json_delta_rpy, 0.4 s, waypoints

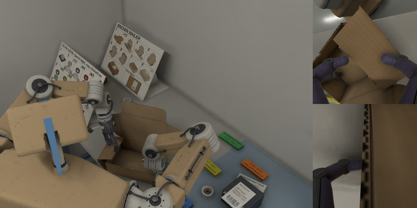R 438 -179 804, 54 1 -84, -2 100 0, 4, tips 0 -11 129, 0 10 130. L 414 43 889, -18 -21 -96, 64 71 -28, 52, tips 0 35 133, 0 -34 133. Base. Camera -470 -447 1983, 72 24 -65, 31 -95 0

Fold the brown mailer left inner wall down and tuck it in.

{"right": {"position": {"x": 0.5, "y": -0.1, "z": -2.1}, "rotation": {"roll": -0.2, "pitch": -0.9, "yaw": 0.0}, "grip": 0.00, "thumb": {"thumb_x": 0.0, "thumb_y": 6.8, "thumb_z": -4.1}, "index": {"index_x": 0.0, "index_y": -10.1, "index_z": -6.4}}, "left": {"position": {"x": -5.4, "y": 6.5, "z": -5.1}, "rotation": {"roll": 10.4, "pitch": -7.8, "yaw": -12.1}, "thumb": {"thumb_x": 0.0, "thumb_y": 0.6, "thumb_z": 0.7}, "index": {"index_x": 0.0, "index_y": -0.3, "index_z": 0.1}}}
